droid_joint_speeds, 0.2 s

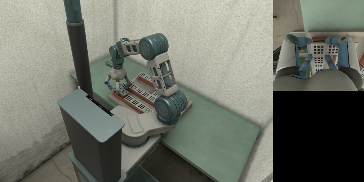R joints 32 -113 27 99 0 54 126, 261 313 93, -1 0 -100, 71 -70 0, 68, tips 0 -42 156, 43 0 157, 0 45 157, -43 0 157. Torso joints 565. Base. Camera -361 -329 857, 59 47 -66, 66 -75 6

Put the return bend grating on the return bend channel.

[-0.06, -0.04, 0.04, -0.01, 0.13, -0.02, 0.03, 0.67, 0.000, 0.000, 0.000, 0.000, 0.000, 0.000, 0.000, 0.000, 0.000, 0.000, 0.000, 0.000, 0.000, 0.000, 0.000, 0.00]
